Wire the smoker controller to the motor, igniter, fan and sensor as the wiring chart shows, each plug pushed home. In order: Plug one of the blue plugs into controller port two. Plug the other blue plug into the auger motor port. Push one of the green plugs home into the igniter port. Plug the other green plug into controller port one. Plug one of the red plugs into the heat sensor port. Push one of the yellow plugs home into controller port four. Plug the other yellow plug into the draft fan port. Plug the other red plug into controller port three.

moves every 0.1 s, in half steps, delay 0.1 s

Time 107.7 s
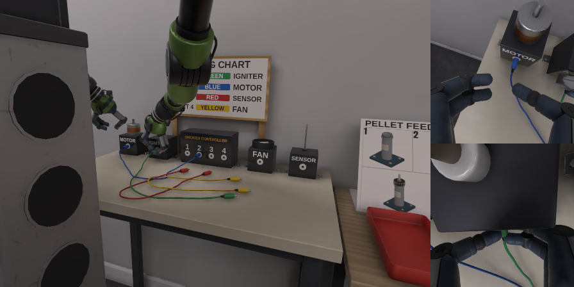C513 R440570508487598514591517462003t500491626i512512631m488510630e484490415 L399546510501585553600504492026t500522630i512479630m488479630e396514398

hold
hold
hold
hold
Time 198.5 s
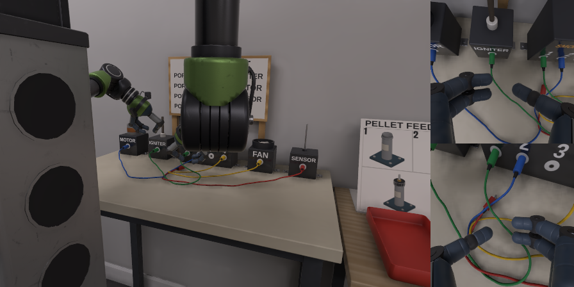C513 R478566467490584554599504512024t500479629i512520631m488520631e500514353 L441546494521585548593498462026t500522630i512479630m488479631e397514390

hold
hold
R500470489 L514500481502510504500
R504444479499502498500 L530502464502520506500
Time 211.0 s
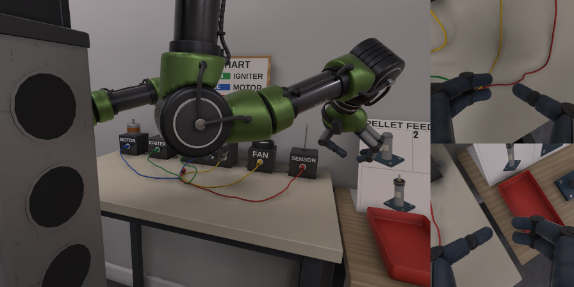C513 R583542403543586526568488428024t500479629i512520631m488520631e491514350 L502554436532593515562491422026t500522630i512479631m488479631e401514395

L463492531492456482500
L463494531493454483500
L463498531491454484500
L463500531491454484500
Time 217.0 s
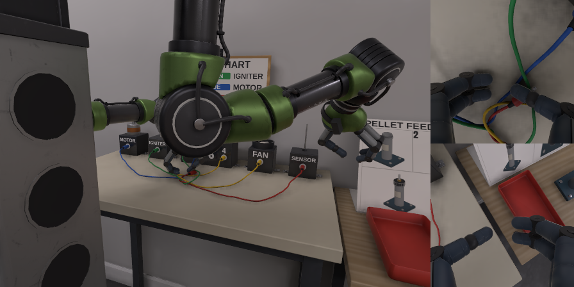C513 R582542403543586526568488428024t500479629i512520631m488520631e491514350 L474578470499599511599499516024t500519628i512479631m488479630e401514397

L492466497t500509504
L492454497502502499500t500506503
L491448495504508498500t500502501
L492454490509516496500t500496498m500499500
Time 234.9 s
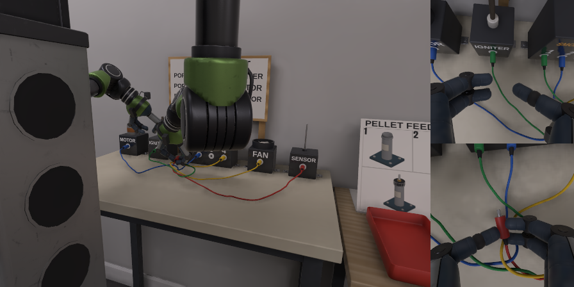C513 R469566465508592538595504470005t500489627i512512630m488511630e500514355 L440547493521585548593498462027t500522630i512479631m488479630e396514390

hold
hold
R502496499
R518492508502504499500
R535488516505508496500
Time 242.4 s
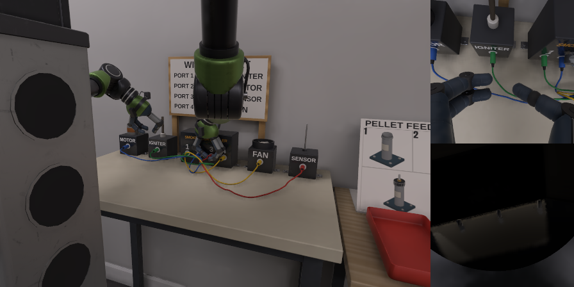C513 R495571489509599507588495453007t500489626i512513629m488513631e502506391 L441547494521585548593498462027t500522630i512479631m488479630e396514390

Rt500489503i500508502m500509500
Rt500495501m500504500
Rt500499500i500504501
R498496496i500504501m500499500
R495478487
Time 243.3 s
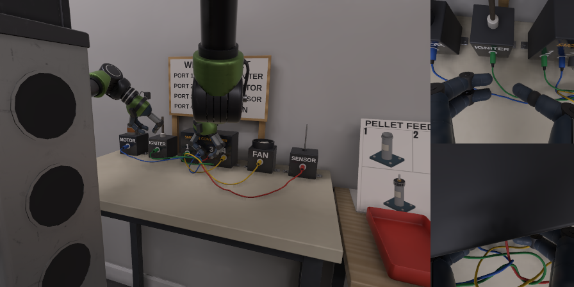C513 R494566486510599508588495453026t500478629i512522631m488520630e501508386 L441547494521585548593498462027t500522630i512479631m488479630e396514390

R488472466536496487500
R490482470538496486500
R491486473538496486500
R493488479534498488500
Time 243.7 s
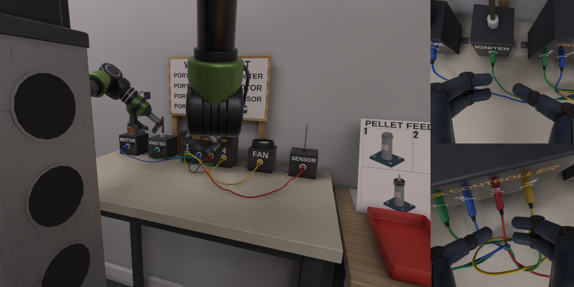C513 R492561481516595527589498454025t500478629i512521631m488520630e500512371 L440546493521585548593498462027t500522630i512479631m488479630e396514390

R495492483527498491500
R497494488517500495500
R499498492509500496500
hold
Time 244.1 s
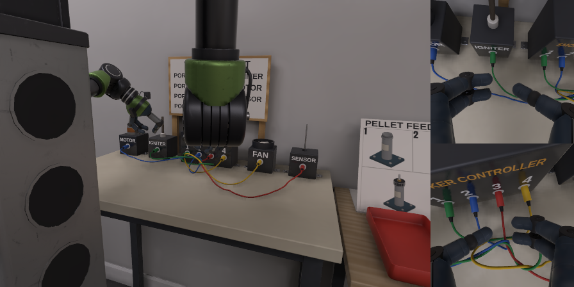C513 R491559478521588542589500455025t500478629i512520631m488520630e500514361 L441546494521585548593498462027t500522630i512479631m488479630e396514390

R499498498
hold
R499498498
R510494492500498500500 L491498493
R528488478 L477496486501498502500
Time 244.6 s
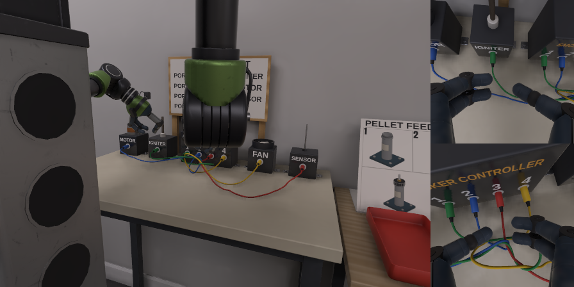C513 R491559478522587544589500455025t500478629i512520631m488520630e500514360 L441547494521585548593498462027t500522630i512479631m488479630e396514390

R551478461501496502500 L458494478501496502500
R572468444501494502500 L445492473500494504500
R585462434503492501500 L443492472500494504500
R593462431502490499500 L448494474500494504500
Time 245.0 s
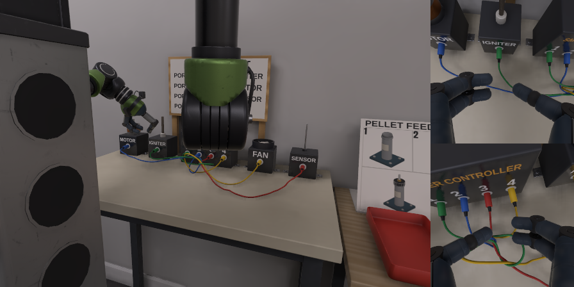C513 R498556473520587544590501457025t500478629i512520631m488520630e500514355 L435546491519585548593499464027t500522630i512479631m488479630e396514386

R594464430502492499500 L462496481
R596468430502492499500
R594470428500492500500
R593472431500492500500 L499498498501500502500
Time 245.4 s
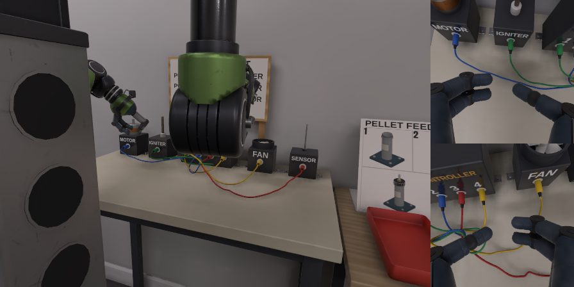C513 R513550462518587547592502461025t500478629i512520631m488520630e498514346 L428545488517586549594501466027t500522630i512479631m488479630e396514382

R582478438500492500500 L499498498
R569482447502494499500
R547488463
R526492478
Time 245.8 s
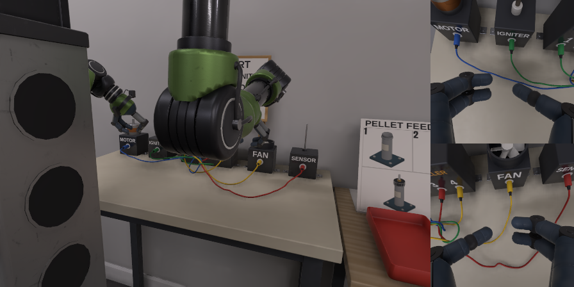C513 R527546451515586548594503466025t500478629i512520631m488520630e495514344 L428545488516586549594502466027t500522630i512479631m488479630e396514382

hold
hold
hold
hold
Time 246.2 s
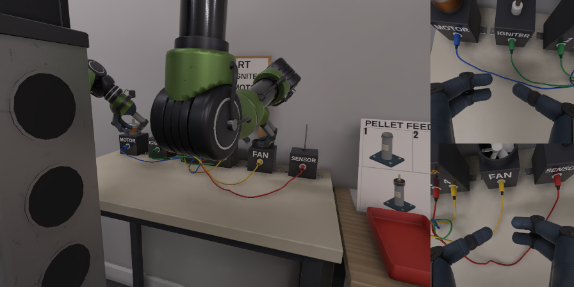C513 R531545449515586549594503467025t500478629i512520631m488520630e494514344 L428545488516586549594502466027t500522630i512479631m488479630e396514382

hold
hold
hold
hold
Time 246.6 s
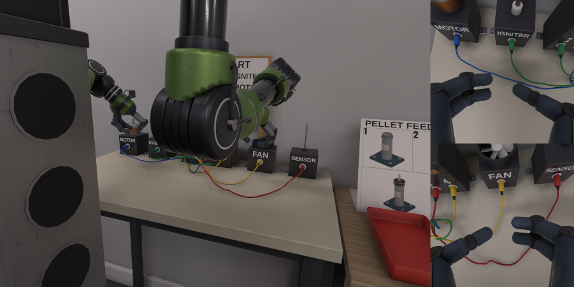C513 R531545449515586549594502466025t500478629i512520631m488520630e494514344 L428545488516586549594502466027t500522630i512479631m488479630e396514382

hold
hold
hold
hold
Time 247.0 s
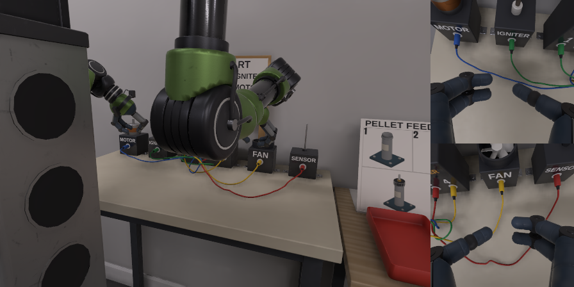C513 R531545449515586548594502466025t500478629i512520631m488520630e494514344 L428545488516586549594502466027t500522630i512479631m488479630e396514382

done
